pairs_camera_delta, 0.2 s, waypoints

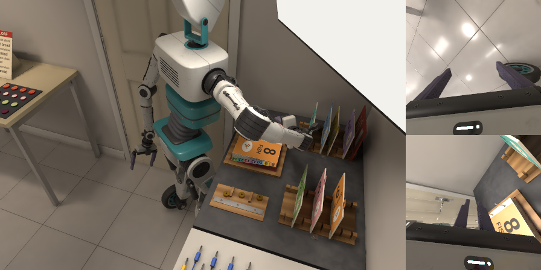R 335 -57 1345, -9 -31 95, 25 92 32, 22. L -398 202 1985, -28 82 50, 79 -10 60, 128. Base. Camera 1860, -2 -75 -67

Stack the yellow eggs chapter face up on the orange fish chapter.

R: position x=+18 y=-20 z=-2 rotation rx=-4.2 ry=-2.1 rz=-8.1 | base forward=+0 left=+0 turn_left=+0.0
